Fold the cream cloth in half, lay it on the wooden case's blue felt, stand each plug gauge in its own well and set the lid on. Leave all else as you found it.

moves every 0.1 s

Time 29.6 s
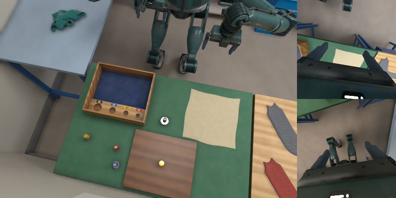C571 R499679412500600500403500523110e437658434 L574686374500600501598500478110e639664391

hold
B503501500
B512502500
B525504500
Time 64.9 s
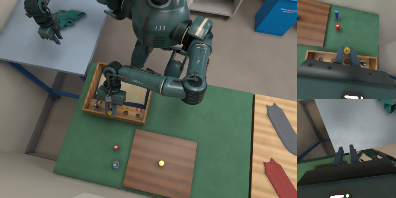C571 R385701399500600500522500598020e385671469 L457704304484581443404500527017e535653312

L536512523501494500500
L527520517500495500500
L518527511
L510529507501498499500
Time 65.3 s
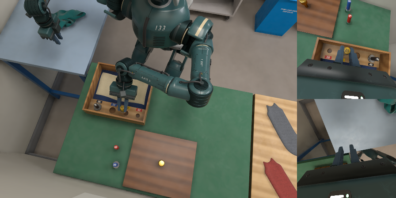C571 R385701399500600500522500598020e385672469 L467712311487581442402500522017e540654310

L505527504
L501523501
L500517500
L500511500
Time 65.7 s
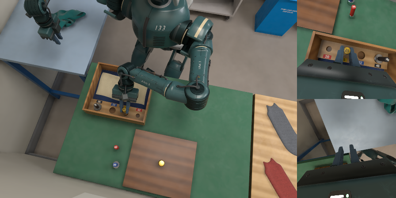C571 R385701399500600500522500598020e385671469 L468721311488581443402500521017e539659309

L500505501
hold
L500500500
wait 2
L500502500
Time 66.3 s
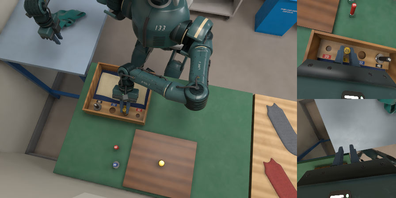C571 R385701399500600500522500598020e385671469 L468722311488581443402500521017e539660309

L499504500
L499505499
L500505499
L500505500e500498500
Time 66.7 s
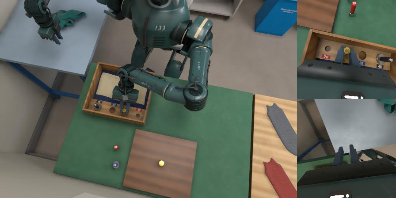C571 R385701399500600500522500598020e385671469 L468724311488581443402500521017e539661309

L500505501
L500504500
L500505500
L500505500
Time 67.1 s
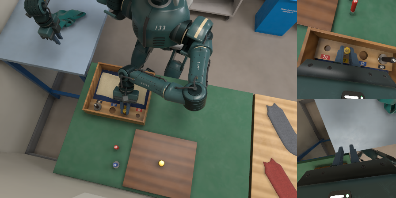C571 R385701399500600500522500598020e385671469 L468726311488581443402500521017e538661309

L500505500
L500504500
L500504500
L500505500500500500500
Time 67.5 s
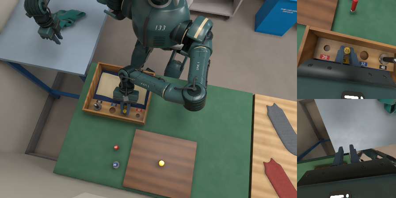C571 R385701399500600500522500598020e385671469 L468727311488581442402500521017e538662309

hold
hold
L500500500500500500500
hold
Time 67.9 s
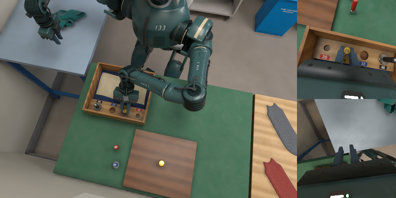C571 R385701399500600500522500598020e385671469 L468727311488581442402500521017e538662309

hold
hold
L500501500500500500514
L500501500500500500513
hold
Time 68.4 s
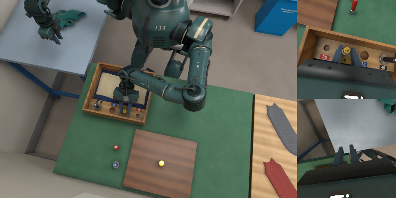C571 R385701399500600500522500598020e385671469 L468727311488581442402500521030e538662309

hold
L500497500
L500491500
L500481499501500500500
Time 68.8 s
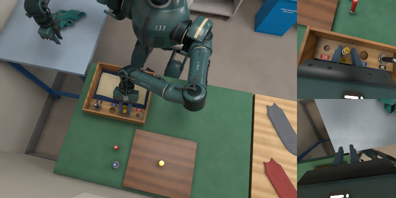C571 R385701399500600500522500598020e385671469 L468726311488581442402500521030e538661309

L500468497
L499461491501500500510
L497463480501501499500
L495472467502501499500
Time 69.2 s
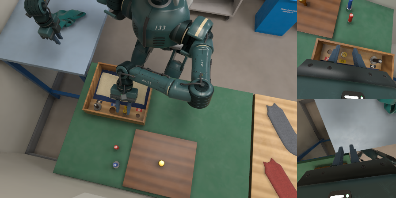C571 R385701399500600500522500598020e385671469 L467713309487581443402500521039e542655310

L492484455502502499500
L491494449502502499500
L492500446503502499500e503505498
L492501446503502500500
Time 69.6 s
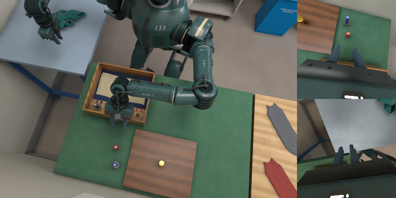C571 R385701399500600500522500598020e385671469 L464707287487584447403501524040e545656309

L491500445502503500500
L491501447502503499500
L491502449503502499500
L492505454502502500500
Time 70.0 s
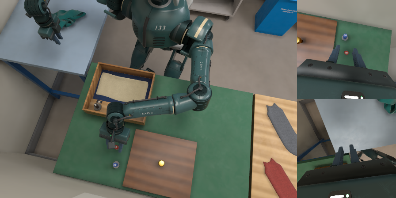C571 R385701399500600500522500598020e385671469 L460708264487587452404500527040e540661309

L493510462501502500500
L495516472501501500500
L496520482
L498520490500501500500
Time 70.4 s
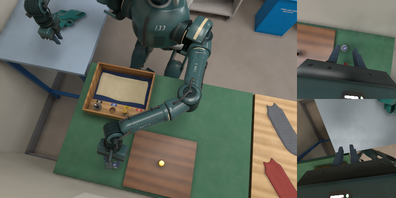C571 R385701399500600500522500598020e385671469 L458713251486588454404500529040e533666309

L499516496
L499511499
hold
L500501500
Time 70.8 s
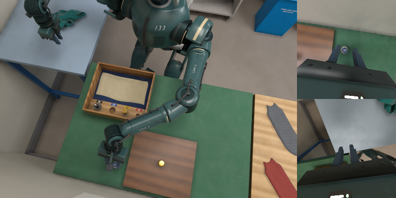C571 R385701399500600500522500598020e385671469 L457718250485588454405500530040e533669309

hold
hold
L501508500e501499500
L501516499
L501522499
